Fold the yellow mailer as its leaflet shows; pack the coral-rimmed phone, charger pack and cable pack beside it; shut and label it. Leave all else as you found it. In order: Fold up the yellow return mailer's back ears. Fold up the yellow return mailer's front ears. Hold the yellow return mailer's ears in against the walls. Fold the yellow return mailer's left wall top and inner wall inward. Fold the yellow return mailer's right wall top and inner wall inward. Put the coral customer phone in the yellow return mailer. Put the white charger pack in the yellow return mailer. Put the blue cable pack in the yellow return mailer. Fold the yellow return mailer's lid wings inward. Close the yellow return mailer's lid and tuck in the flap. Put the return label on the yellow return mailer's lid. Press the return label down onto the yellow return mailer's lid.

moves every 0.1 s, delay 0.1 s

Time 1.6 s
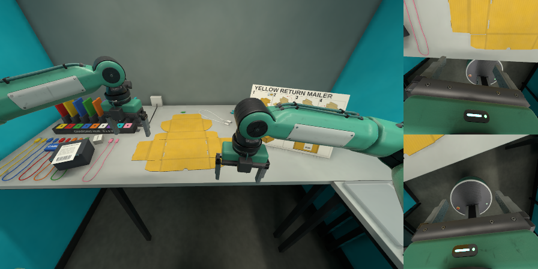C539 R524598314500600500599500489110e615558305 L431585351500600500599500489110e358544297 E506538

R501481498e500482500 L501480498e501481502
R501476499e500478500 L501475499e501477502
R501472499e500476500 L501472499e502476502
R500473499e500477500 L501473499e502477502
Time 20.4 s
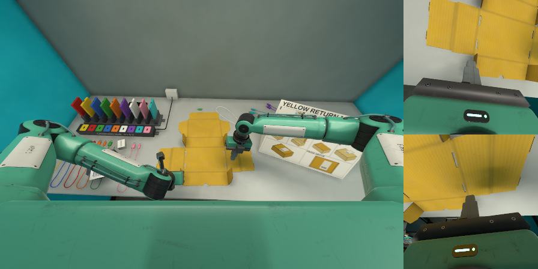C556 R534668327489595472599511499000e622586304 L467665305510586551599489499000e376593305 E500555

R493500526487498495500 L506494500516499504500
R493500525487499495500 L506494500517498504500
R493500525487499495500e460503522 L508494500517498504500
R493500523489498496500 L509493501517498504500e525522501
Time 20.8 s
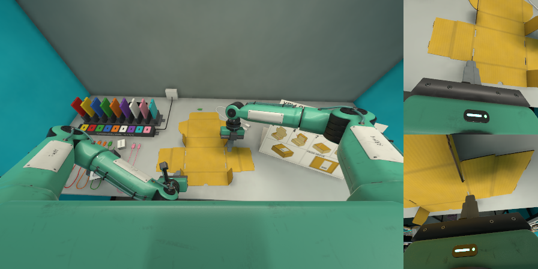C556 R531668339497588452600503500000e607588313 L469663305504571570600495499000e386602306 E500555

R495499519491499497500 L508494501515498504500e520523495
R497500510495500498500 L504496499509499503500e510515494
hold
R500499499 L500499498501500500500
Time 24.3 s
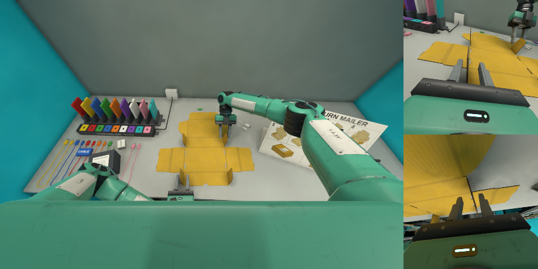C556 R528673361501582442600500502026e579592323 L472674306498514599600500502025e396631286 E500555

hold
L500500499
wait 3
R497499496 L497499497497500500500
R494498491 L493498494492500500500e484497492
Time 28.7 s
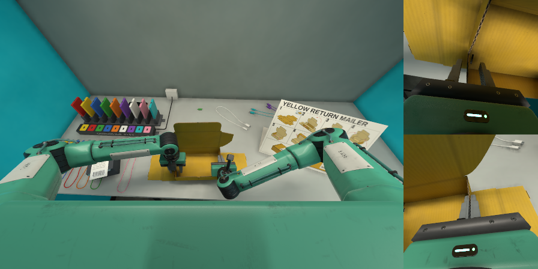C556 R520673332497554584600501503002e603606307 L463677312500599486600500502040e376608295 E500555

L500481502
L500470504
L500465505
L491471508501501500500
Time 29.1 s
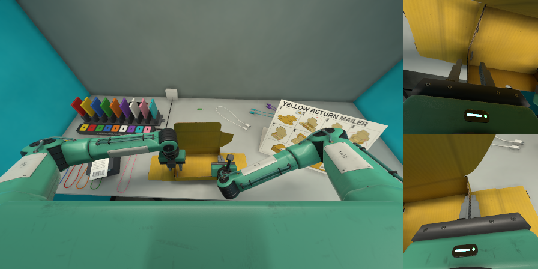C556 R520673332497554584600501503002e603606307 L463669313500599486600500502040e375605296 E500555

L475483516502502502500
L462494522503503503500e478480492
L456500525503503503500e476480488
L456504523503503502500e477484485
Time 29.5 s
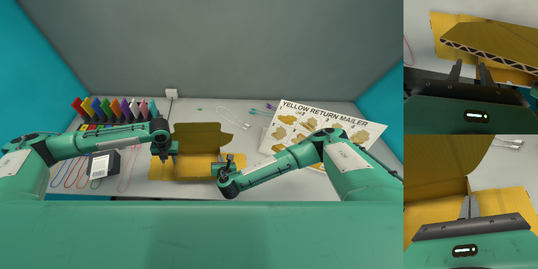C556 R520673332497554584600501503002e603606307 L454661319498599489600502499040e368598295 E500555

L455507521504503503500
L454511516504503503500
L454516510504503503500
L456521506504503503500
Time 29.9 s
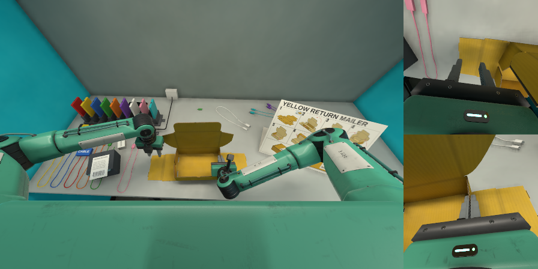C556 R520673332497554584600501503002e603606307 L434664328494600494600506495040e359592287 E500555

L461524504504503503500
L471526502503502502500
L489525501e501505498
L499519499
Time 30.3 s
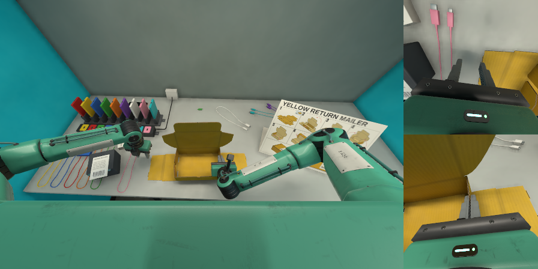C556 R520673332497554584600501503002e603606307 L417676331490600499599510491040e353591279 E500555

L502508500
hold
hold
hold
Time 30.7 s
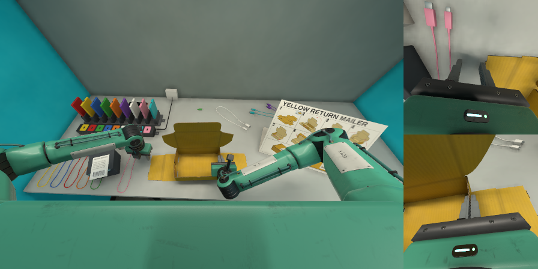C556 R520673332497554584600501503002e603606307 L417680331490600499599510491040e354592280 E500555

hold
hold
L501499499
L502499499
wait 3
L500505498
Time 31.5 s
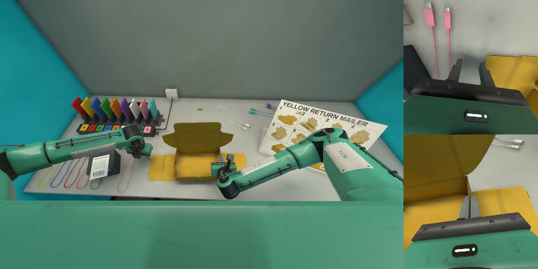C556 R520673332497554584600501503002e603606307 L418680331490599499599510491040e354592280 E500555

L500510497501501501500
L504508497
L508501498500500500500
L507497499500500498500
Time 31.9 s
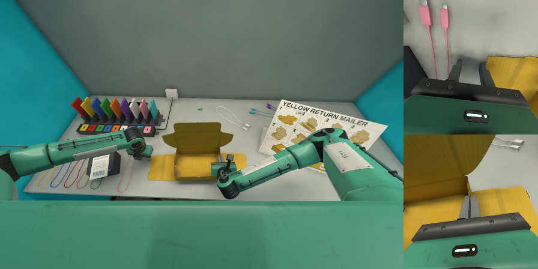C556 R520673332497554584600501503002e603606307 L418683330489599500599511491040e355594280 E500555

L506493499501500496500
L506489499507501493500
L507488499513501491500
L508488498516501489500
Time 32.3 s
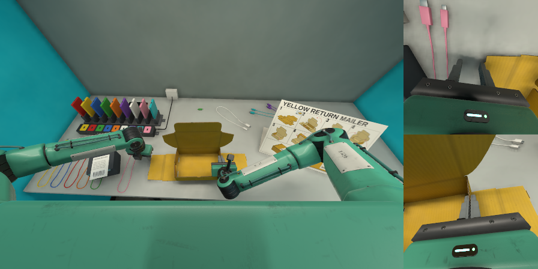C556 R521673331498555584600501502002e604606307 L419681330494600504599507491039e353592277 E500555

L509489499516501488500
L511490499516500488500
L512490499515498488500
L513492497509494488500
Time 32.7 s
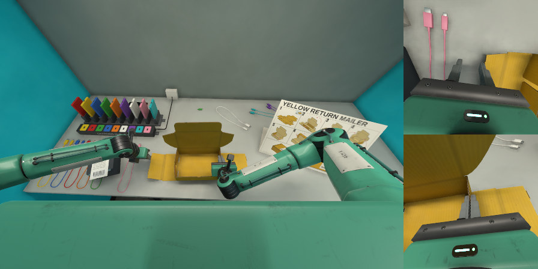C556 R521673332498555584600501502002e604606307 L421676331508596528599494492039e347589267 E500555

L513494496502491487500
L515496497499493485500
L516498497499498486500e498496498
L517503496499500496500
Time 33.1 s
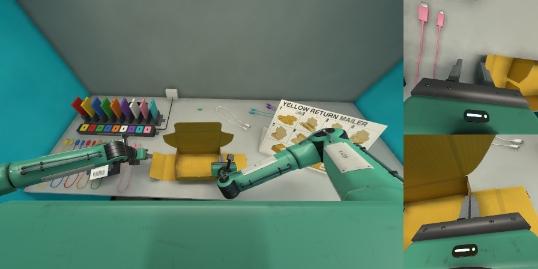C556 R521673332498555584600500502002e604606307 L425674330522591536597476501039e344588261 E500555

L516509494498501508500
L517515495498501514500
L515517497498501516500
L514524497496501516500
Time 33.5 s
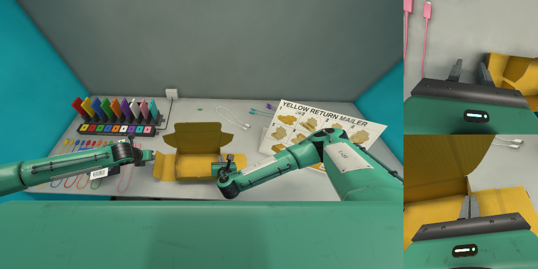C555 R521674332498555584600500502002e603606308 L431676329518592535598481501039e347592266 E500555

L513527499497500516500
L510509501499500510500
L510502499
L509499499500500495500
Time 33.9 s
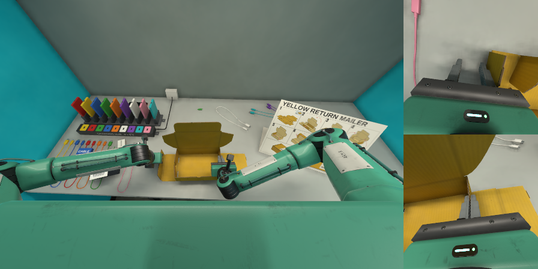C556 R520673332498554584600501502002e603606307 L435683329500595531600500501040e356602275 E500555

L507497499500500488500
L507493499500500483500
L509489499500500481500
L512486499501500482500
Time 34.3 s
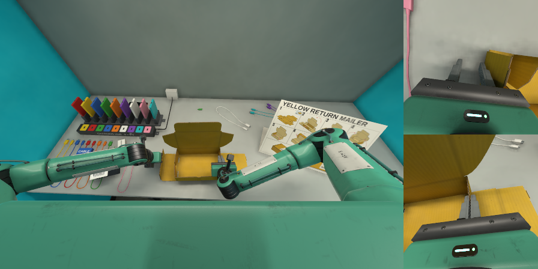C556 R520673332498554584600501502002e603606307 L437682329513594531599486502039e353600271 E500555

L514484499501500483500
L518482499501500484500e493489496
L518483500500500485500e495491498
L507486500500501489500
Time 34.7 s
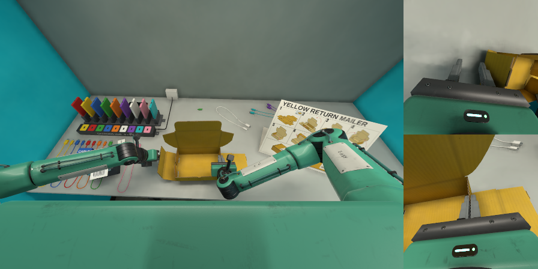C556 R521673332498553585600501502002e603606307 L442676329535588532593462502039e349595267 E500555

L493489500500501492500
L488485500501500493500
L492480500501499491500
L508481499500500489500
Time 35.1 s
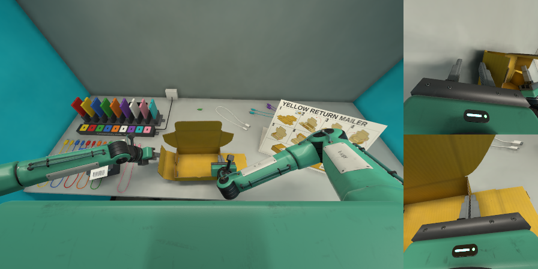C556 R520673332498553585600501502002e603606307 L440670329547582532587450501040e345589263 E500555

L524484500500500487500
L534488500500500487500
L536491500500500488500
L535496499501500491500
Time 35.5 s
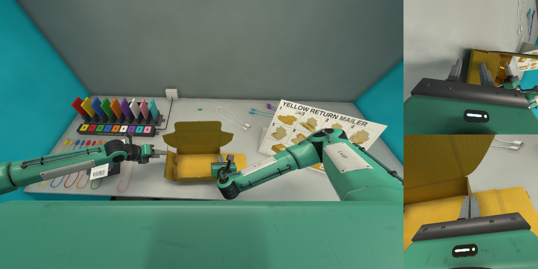C556 R520673332498553585600501502002e603606307 L448664329561573532576435501040e345589263 E500555

L532501498502499495500
L527505498502498498500
L522508498502498502500
L515509498501499508500
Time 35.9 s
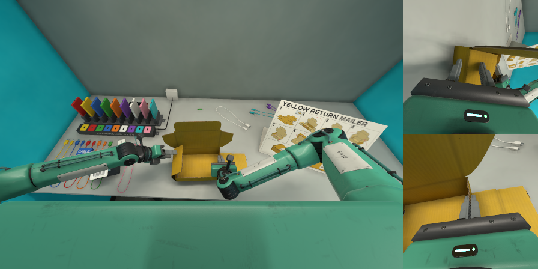C556 R520673332498553585600501502002e603606307 L462664329567566534570429501040e350598265 E500555

L508508499501499514500e513516510
L504508499502498517500e514515512
L503509499504497519500
L502510499505497519500
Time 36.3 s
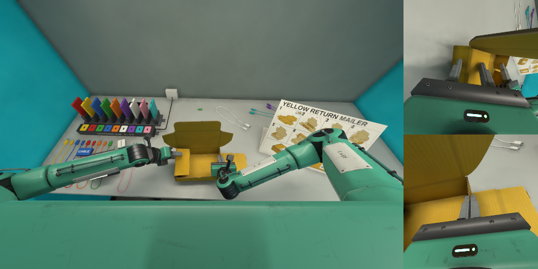C556 R520673332498553585600501502002e603606307 L466667329554575537581442501040e355606268 E500555

L501511499505497520500
L501510500506497520500
L502510500507498520500
L501510499507498518500
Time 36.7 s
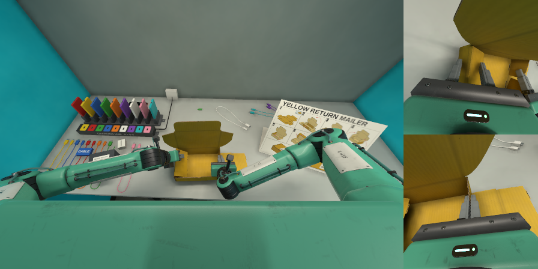C556 R520673332498553585600501502002e603606307 L466671329529584546594466501040e364615273 E500555

L501510499508498517500e523516511
L501511498509499517500e523514510
L500510499508500516500e520513507
L494507499505500510500e508506502
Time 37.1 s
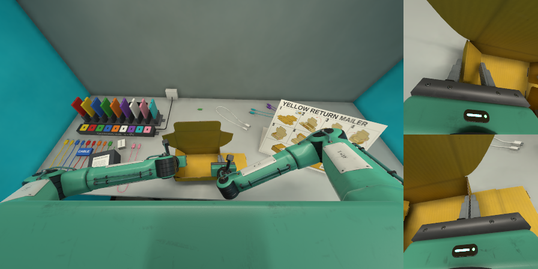C556 R520673332498553585600501502002e603606307 L467675329506582557600492501040e374622277 E500555

L489503499
L491501499
hold
hold
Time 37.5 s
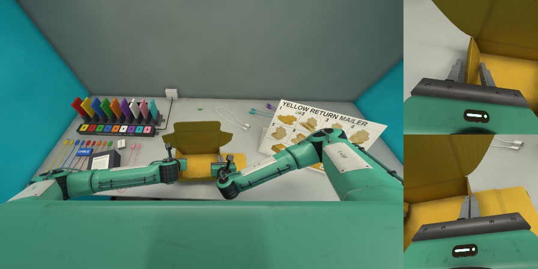C556 R520673332497553585600501503002e603606307 L464677329500580560600500501041e375624277 E500555

hold
L496500500500500501467
L494500500
L495501500
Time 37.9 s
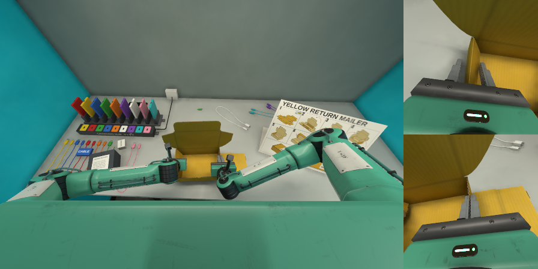C556 R520673332497553585600501503002e603606307 L464677329500580560600500501038e375623277 E500555

L496503500
L499505499500500500500
L500508499
L500512499
